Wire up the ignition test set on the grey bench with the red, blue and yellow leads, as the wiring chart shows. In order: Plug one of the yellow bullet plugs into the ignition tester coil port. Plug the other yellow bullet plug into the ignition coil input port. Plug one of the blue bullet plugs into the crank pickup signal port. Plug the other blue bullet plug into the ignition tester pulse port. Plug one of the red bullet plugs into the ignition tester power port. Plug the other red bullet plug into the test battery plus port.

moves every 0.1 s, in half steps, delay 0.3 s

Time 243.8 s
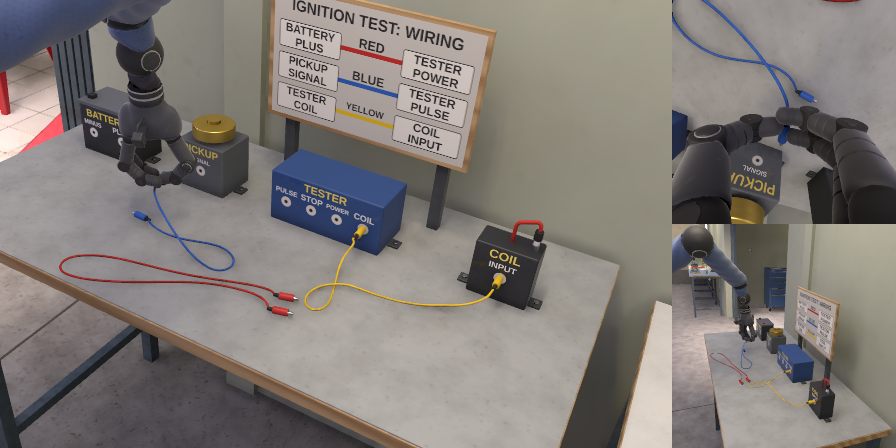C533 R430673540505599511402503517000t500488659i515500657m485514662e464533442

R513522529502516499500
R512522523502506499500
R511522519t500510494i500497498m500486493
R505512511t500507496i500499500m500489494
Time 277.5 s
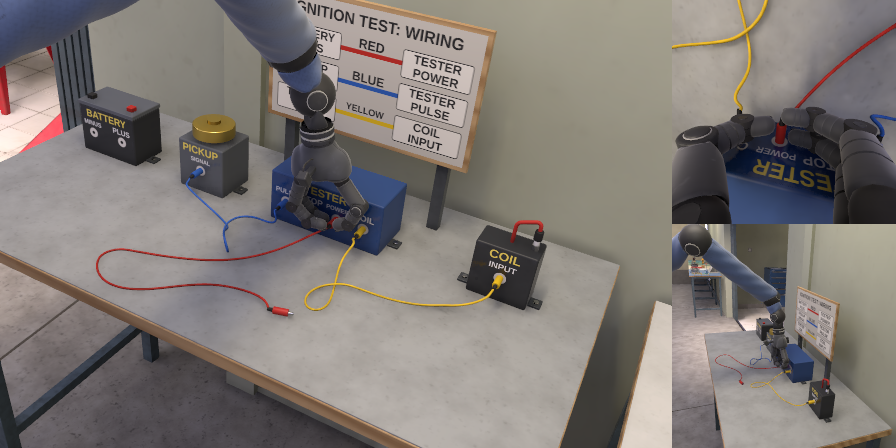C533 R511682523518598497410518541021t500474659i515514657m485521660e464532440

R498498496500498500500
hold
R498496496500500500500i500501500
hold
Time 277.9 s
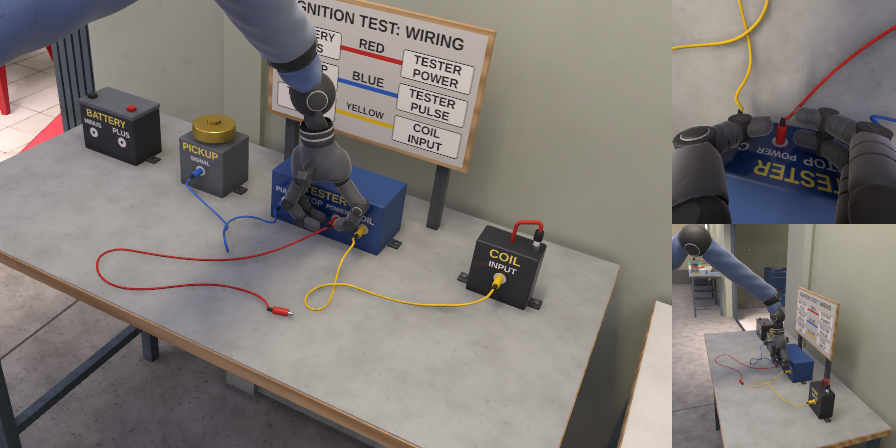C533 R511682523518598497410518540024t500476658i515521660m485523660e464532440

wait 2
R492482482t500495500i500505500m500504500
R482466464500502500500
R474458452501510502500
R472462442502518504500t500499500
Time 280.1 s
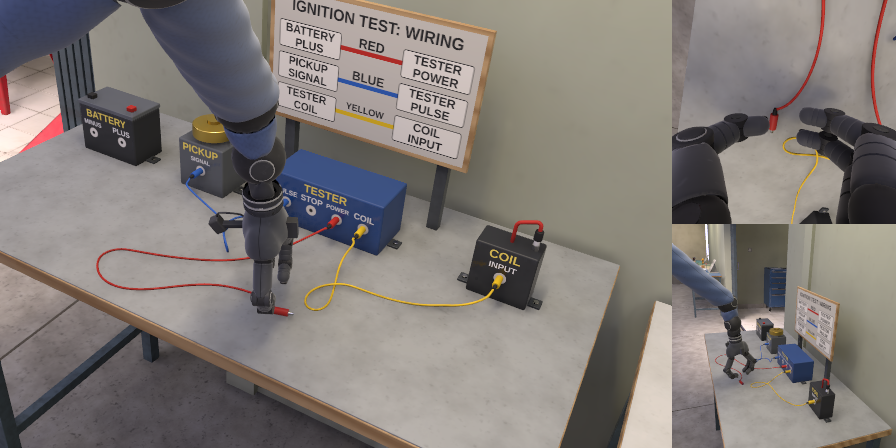C533 R488685476511599510511489599033t500471659i515527660m485527660e465527386

hold
hold
hold
hold
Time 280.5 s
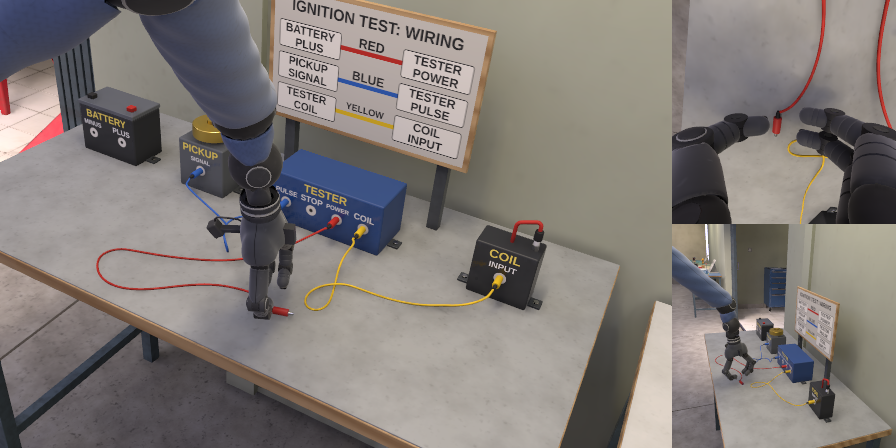C533 R488686475511599510513489598033t500471659i515527660m485527660e465527386

hold
R496498502
R497498503
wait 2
R501508493507498506500t500503500i500499500m500498500
R506518489512498512500t500506500i500495500m500494500
R508520488509498511500
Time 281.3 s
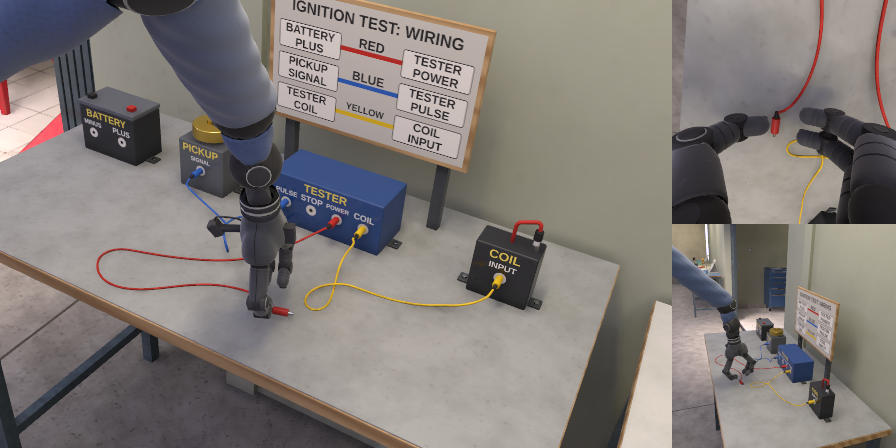C533 R488686476511599510513489598033t500471659i515527660m485527660e465527386

R503518492505498506500t500504500i500495500m500495500
R498516496i500496500
R498512501t500498500i500499500
R498506501t500502498i500497499m500496498
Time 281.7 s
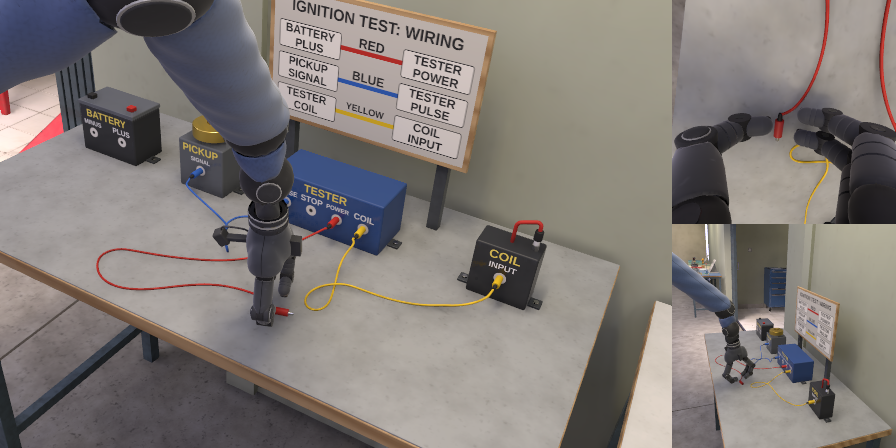C533 R489689475505599516513484598025t500476659i515524660m485522660e466530381

Rt500502500i500499500m500499500
Rt500502499i500498499m500498499
Rt500506498i500494498m500495498
Rt500511495i500490496m500490496
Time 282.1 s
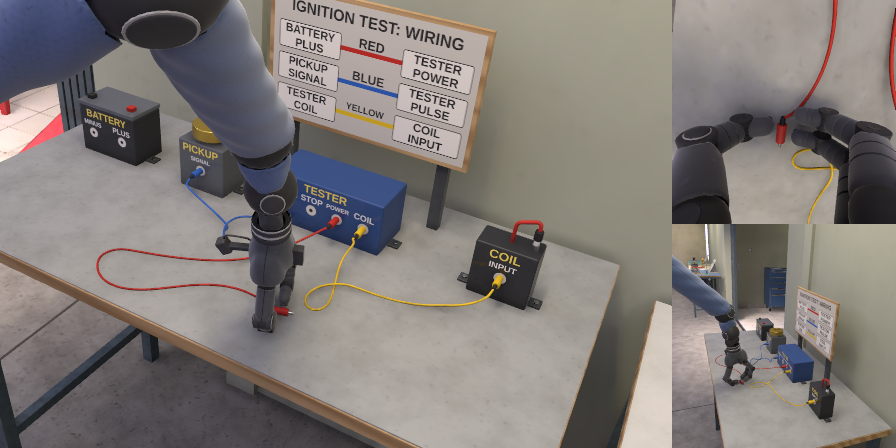C533 R489692474504599516513483598019t500478657i515520660m485519660e467532381

Rt500512494i500489495m500489495
Rt500510495i500491496m500490496
Rt500510496i500494499
R497496499t500510496i500496500m500488495
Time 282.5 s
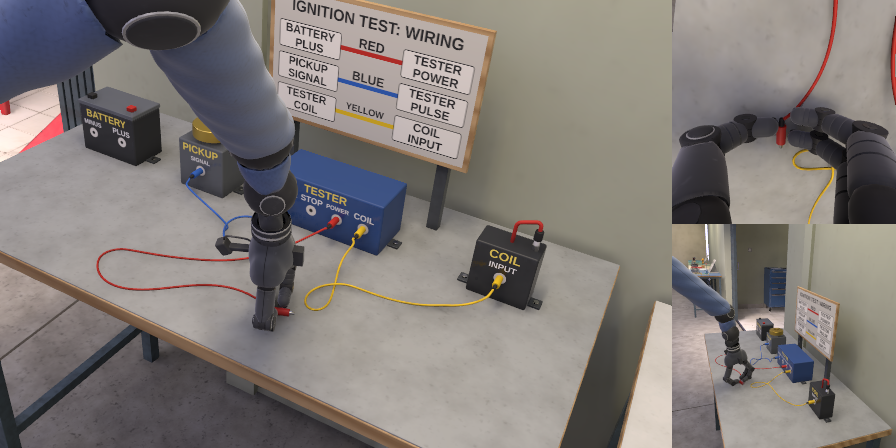C533 R489692474504599516513483598006t500485655i515513657m485514658e467532381

R497490499t500510495i500496500m500486494
R498484501t500511494m500484493
R498474501i500497499m500483492
R498466501t500511495i500497500m500482491
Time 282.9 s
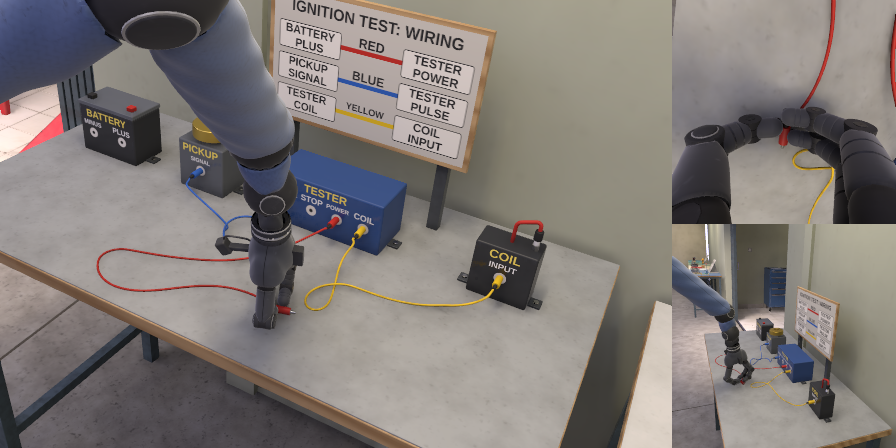C533 R489692474504599516513483598000t500488656i515505655m485515660e466531381

R497458499m500481490
R497456499
R500470500t500512494i500496499m500480489
R498488501
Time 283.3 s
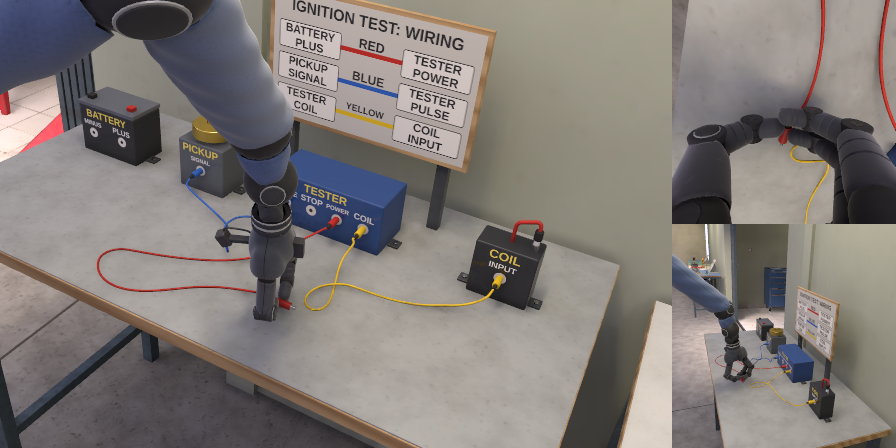C533 R489688474504599516512483598000t500489656i515503655m485516662e465529379

hold
Ri500496498m500478488
R496494502
R484478514500494500500
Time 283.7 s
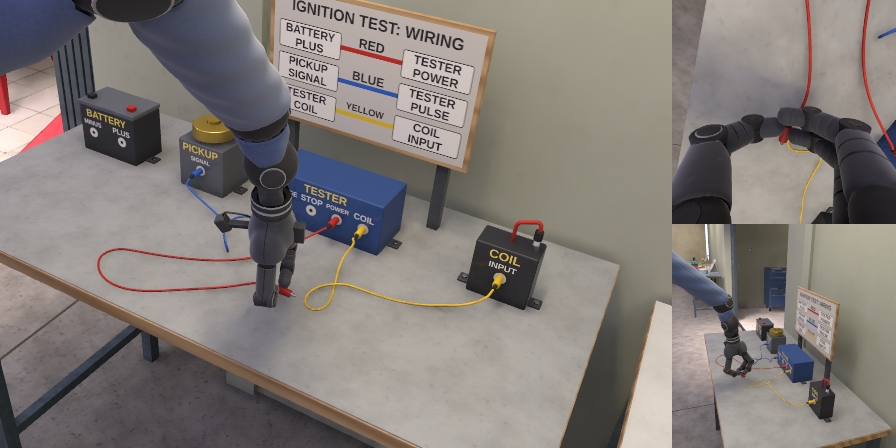C533 R489682474504599516512483598000t500490657i515502656m485516663e463526378

R469462529497484499500t500513492i500496498m500478487
R448458550497476497500
R427464568497470497500
R417478579495466498500
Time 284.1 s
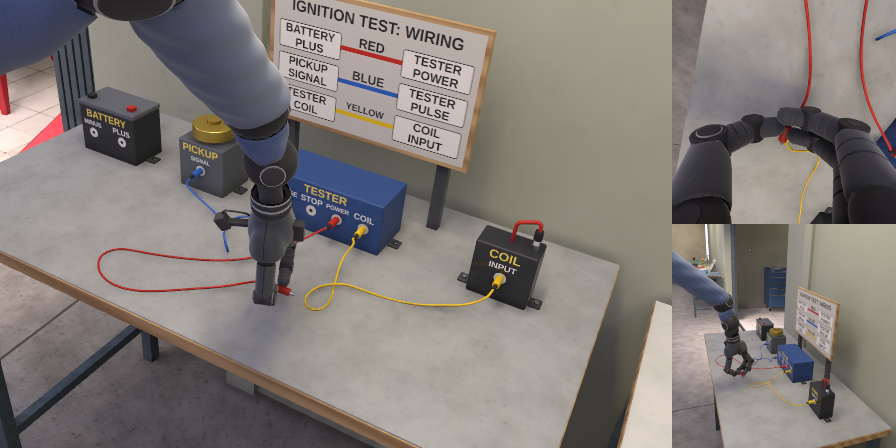C533 R488680475503599517511483598000t500489658i515501656m485515664e462525378

R415492580495468498500
R413498580497468497500
R414498578497468497500
R412496579498468496500
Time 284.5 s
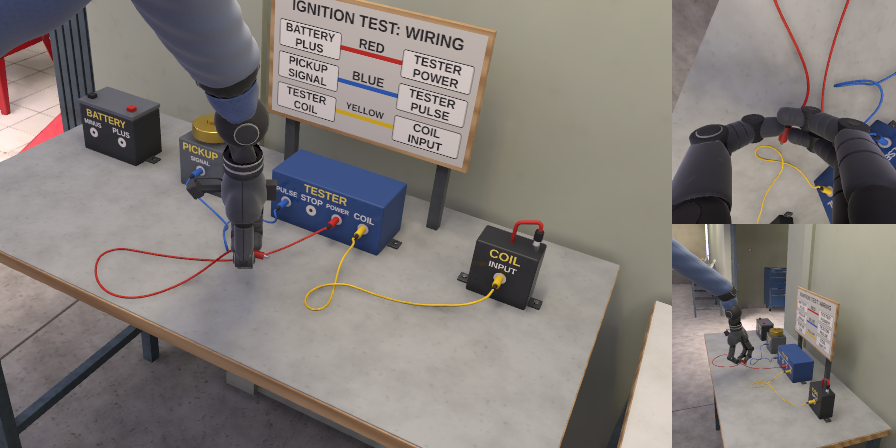C533 R474673489502599514489486598000t500489658i515501656m485515664e462522388

R412498579498468496500
R413498576498468495500m500477485
R413498576498468495500
R414496578498468496500
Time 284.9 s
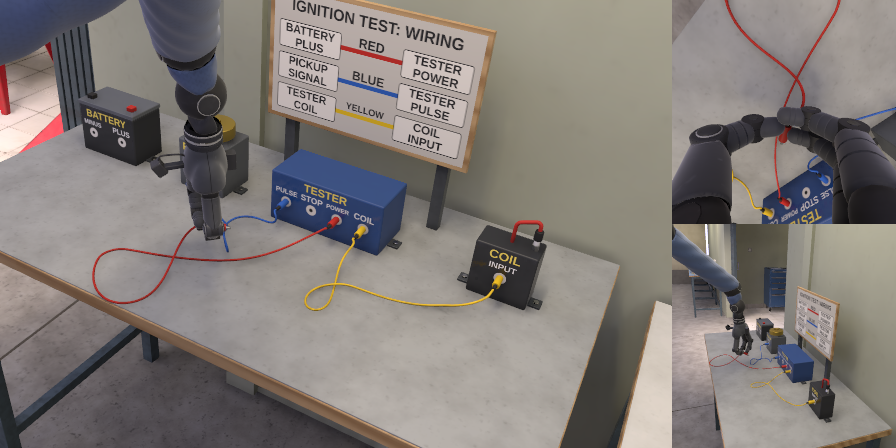C533 R453673508502599511463490592000t500489658i515501656m485515664e466527410

R415496575498470496500
R418496572498472496500
R425498567500472496500
R437498555501476497500e500550572
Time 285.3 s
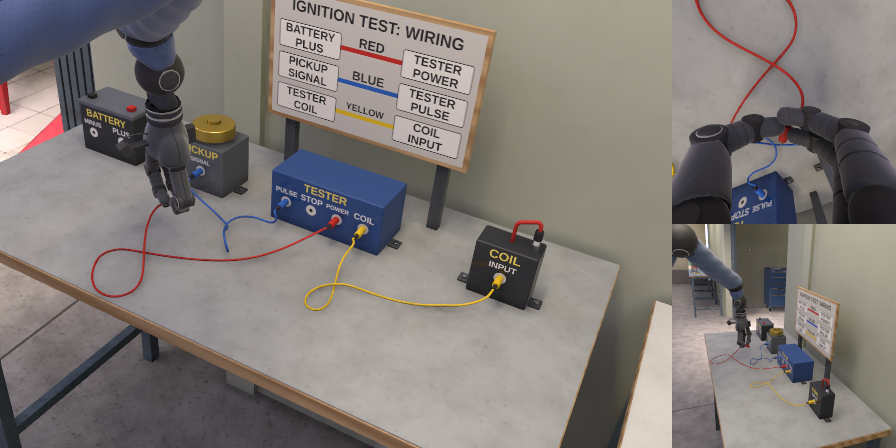C533 R438673523503599510444493583000t500489658i515501656m485515664e468534425

R450496540501482497500
R458494534501486497500
R462496532501486497500e504556544
R462498532501486497500e504554542
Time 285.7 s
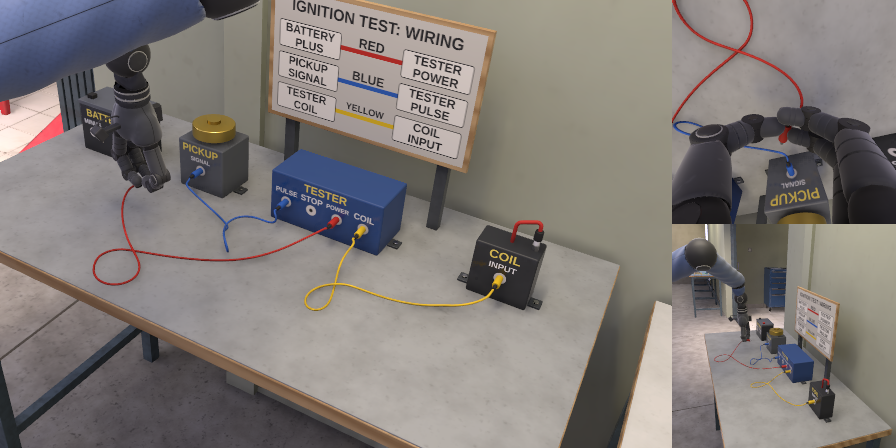C533 R421674539503600509427496569000t500489658i515501656m485515664e469547446

R464498532502488499500
R463496530501488497500
R465496529501486497500
R463496530501486497500t500512493e461456546
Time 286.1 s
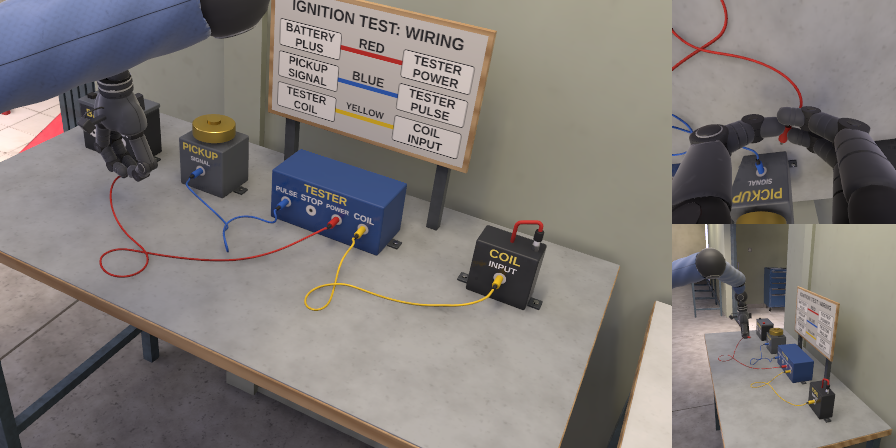C533 R412673547504599510420498560000t500489658i515501656m485515664e468555456

R462494532502486499500e445426549
R455494537502484499500e439430554
R450494544502482499500
R447496548502480499500
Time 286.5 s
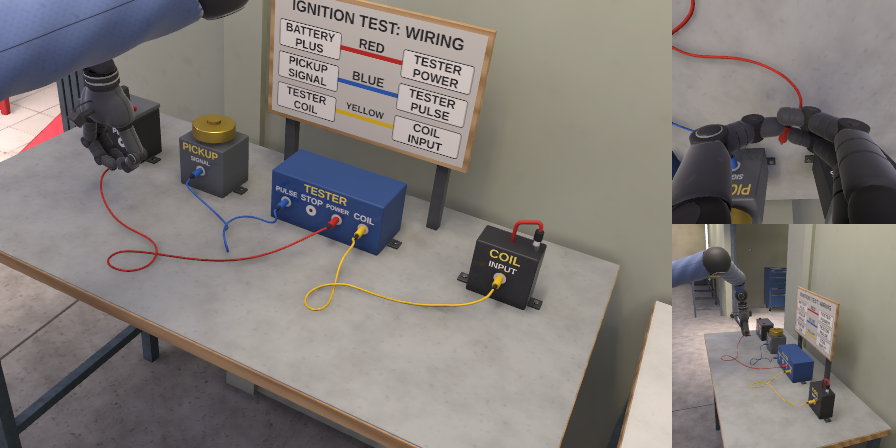C533 R405674554506599510415500552000t500489658i515501656m485515664e459544467

R450502551502480499500
R457508552501482497500
R475514546502488499500
R490520537503492501500
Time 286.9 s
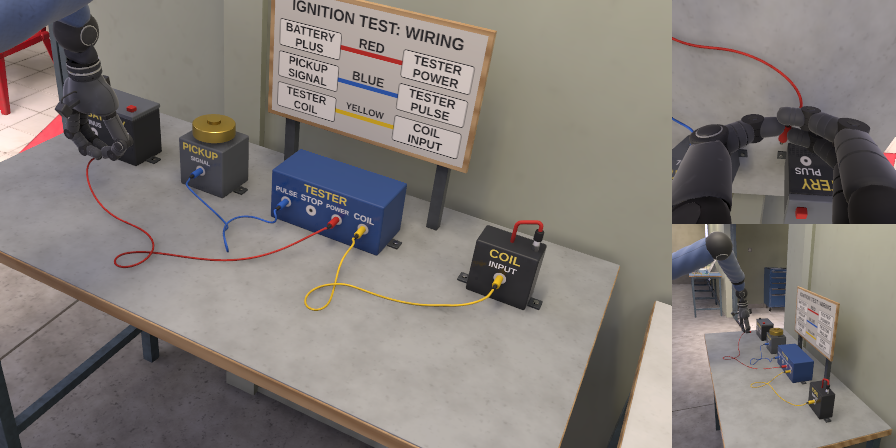C533 R394674564506599511408501540000t500489658i515501656m485515664e446535480

R507522525
R510520522
R508512512t500512493i500496497m500476484
R502502504502500499500
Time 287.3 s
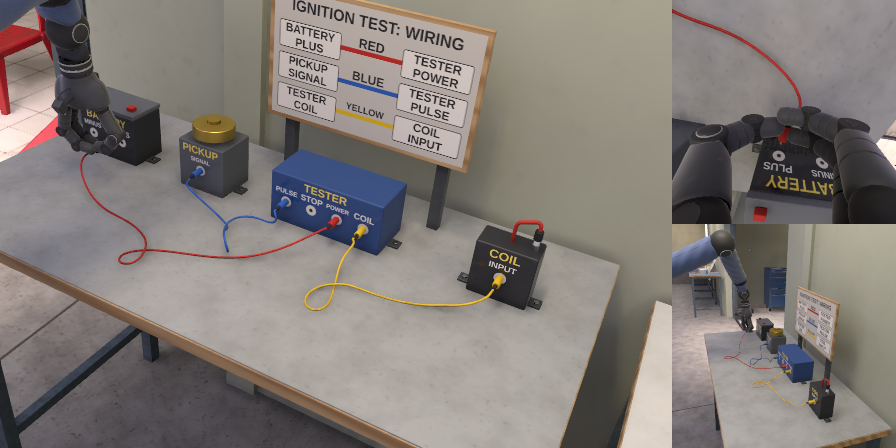C533 R390678574506599511405502532000t500489658i515501656m485515664e439535489

hold
hold
hold
R499498498
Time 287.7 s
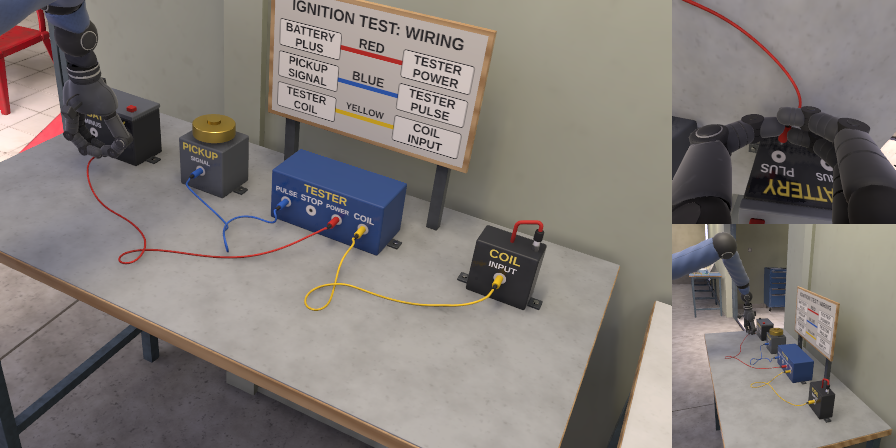C533 R391681577506599511405502532000t500489658i515501656m485515664e439536490

hold
hold
hold
hold
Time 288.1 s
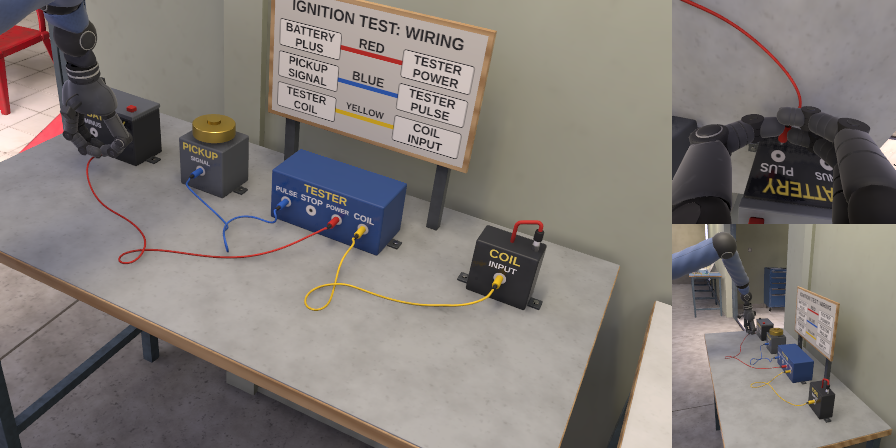C533 R391681577506599512405502532000t500489658i515501656m485515664e439536490

hold
R500496496
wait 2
R498496496
hold
R499496498
R502494505
R504494514t500512494m500476483
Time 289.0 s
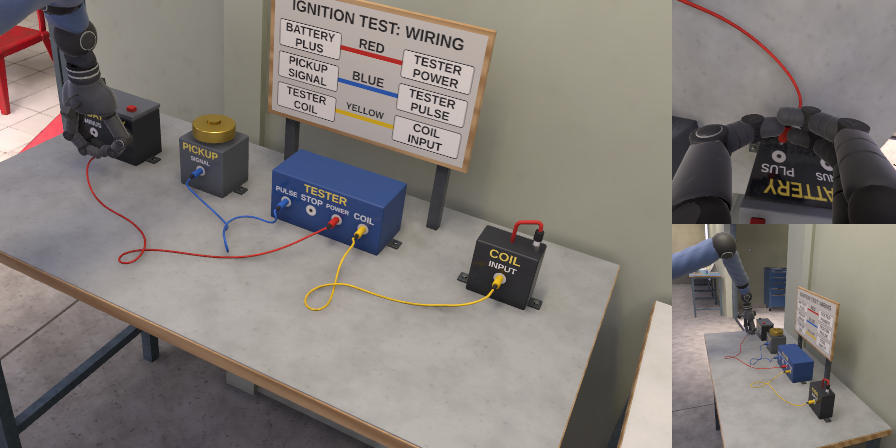C533 R391681576506599512405502532000t500489658i515501656m485515664e439536490

R506494517502498499500
R507494516
R507496515
R505498511
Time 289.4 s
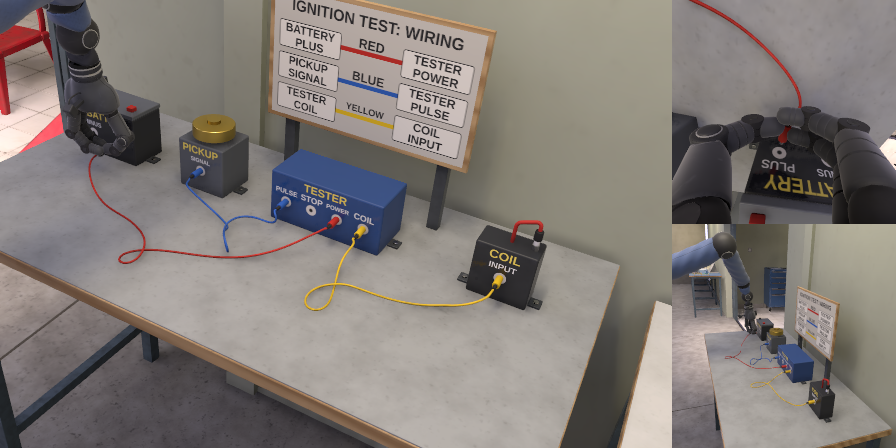C533 R392681579506599512405502531000t500489659i515501656m485515664e438536491

R503500507
R505502506
R505500506
R505496506
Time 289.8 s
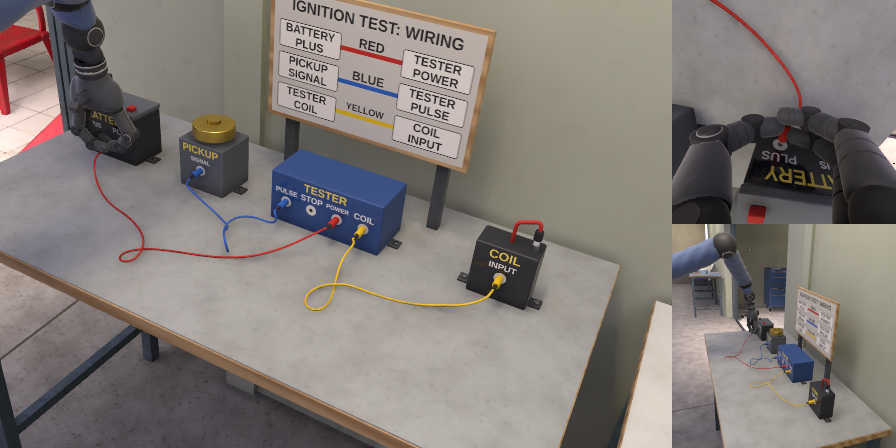C533 R394681582506599512405502531000t500489659i515501656m485515664e437536491

R506494508
R507496510
R508496512
R508496514
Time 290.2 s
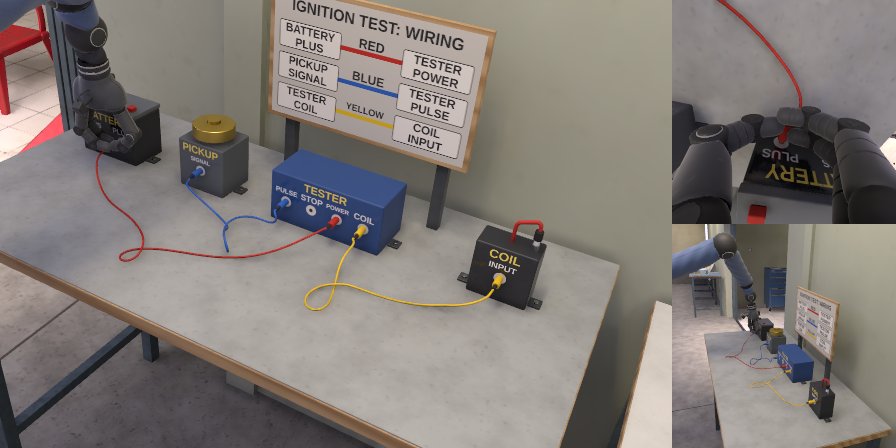C533 R395681583506599512405502531000t500489659i515501656m485515663e437537492

R508496514
R509496511
Rt500515489m500480489
hold
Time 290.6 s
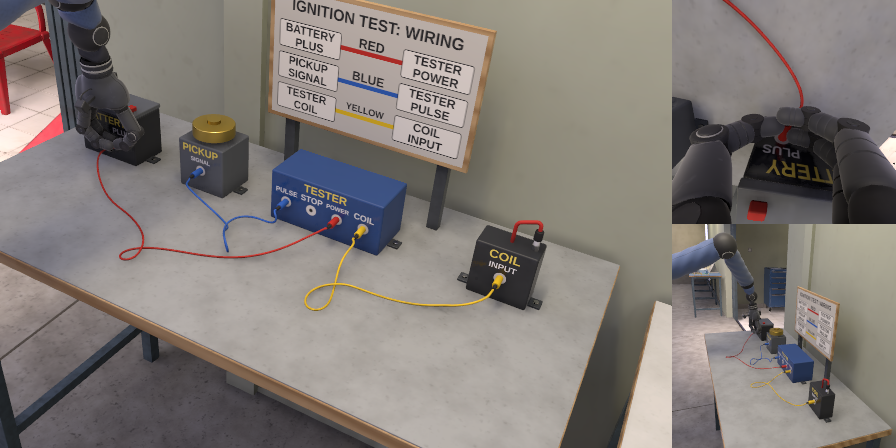C533 R396681585506599512405502531000t500489660i515501656m485514663e436537493

hold
R504494505t500511492i500498499m500482491
R501496502t500507495i500499500m500488494
R500496500t500502498i500499500m500495498
R499496498500500500500t500499500i500501500m500501500
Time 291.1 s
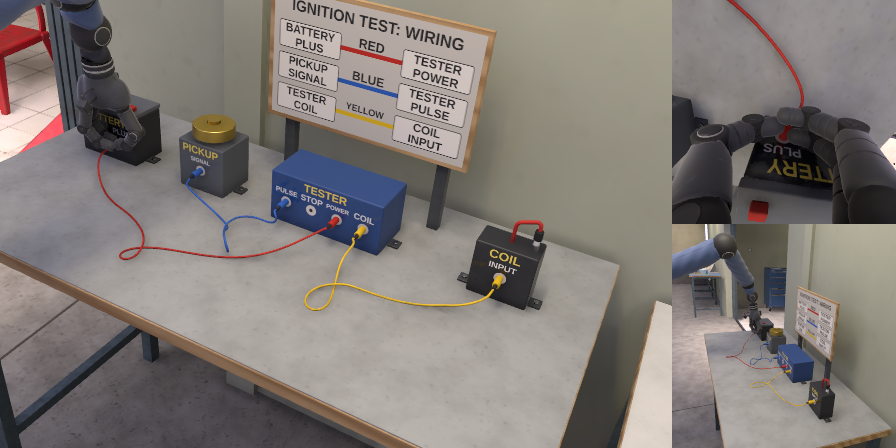C533 R396682585506599512405502531000t500489660i515501656m485515663e436537493

Rt500498500i500502500m500502500
R500498496t500496500i500504500m500504500
Rt500495500i500505500m500505500
Rt500489500i500517502m500510498
R497496497i500521503m500509497
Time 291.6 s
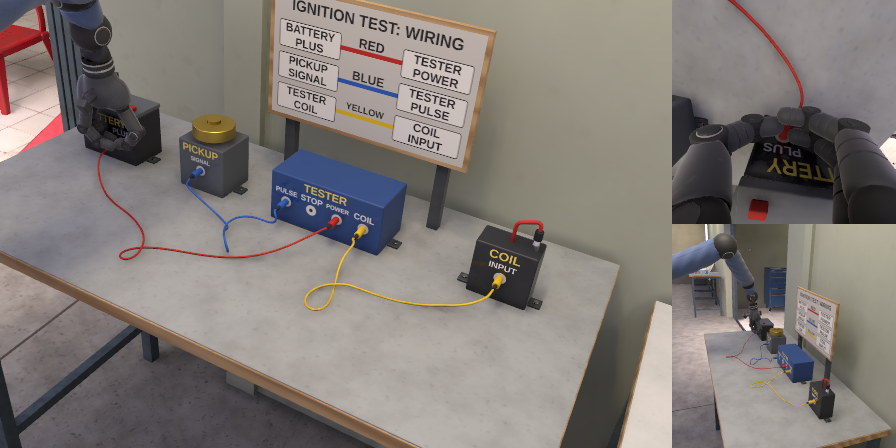C533 R396681586506599512405502530000t500488660i515502656m485516663e436537493

Rt500493499i500521504m500503498
Ri500518503m500498499
Rt500499499i500504502
R496484491t500495500i500502501m500503500
